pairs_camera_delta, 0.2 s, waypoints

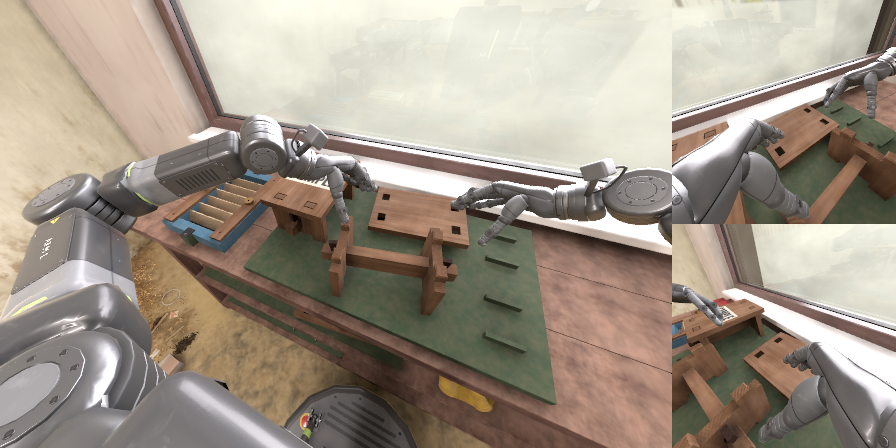R 289 -9 483, -63 57 52, -14 -74 66, 95, tips 15 -8 124, 21 100 126, 4 102 125, -12 103 121, -28 100 105. L 49 -49 485, 50 75 43, -57 66 -49, 96, tips 15 8 124, 21 -102 125, 4 -102 125, -12 -103 121, -28 -101 104. Base. Camera 526, -5 -68 -73

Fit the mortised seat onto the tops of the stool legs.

R: position x=+5 y=-8 z=+7 rotation rx=-5.6 ry=+4.0 rz=+7.5 grip=+1 thumb thumb_x=+0 thumb_y=+0 thumb_z=+0 index index_x=+0 index_y=+2 index_z=+0 middle middle_x=+0 middle_y=+0 middle_z=-1 little little_x=+0 little_y=+2 little_z=+0 | L: position x=+2 y=-2 z=+1 rotation rx=-5.4 ry=-6.0 rz=-5.0 grip=+1 thumb thumb_x=+0 thumb_y=+0 thumb_z=+0 index index_x=+0 index_y=+0 index_z=+0 middle middle_x=+0 middle_y=+0 middle_z=+0 ring ring_x=+0 ring_y=-1 ring_z=+0 little little_x=+0 little_y=-1 little_z=+0 | base forward=+0 left=+0 turn_left=+0.0
